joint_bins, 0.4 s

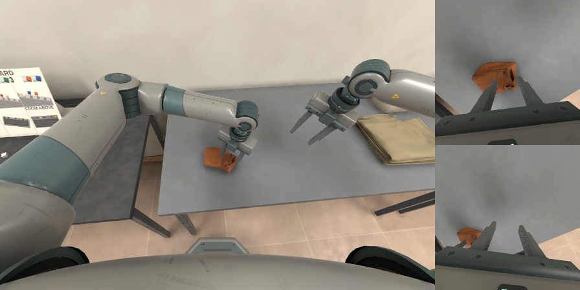R joints 80 66 -84 122 -96 77 -88, 521 -317 978, 12 17 -98, -57 -79 -21, 64. L joints 78 6 -100 102 73 -88 68, 495 -54 862, 6 11 -99, -51 -85 -13, 60. Torso joints 757. Base. Head 0 54. Camera 128 -3 1471, 58 0 -82, 0 -100 0

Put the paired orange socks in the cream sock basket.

128 128 128 128 128 128 128 127 122 127 124 125 121 134 122 119 128 128 128 128 128 128
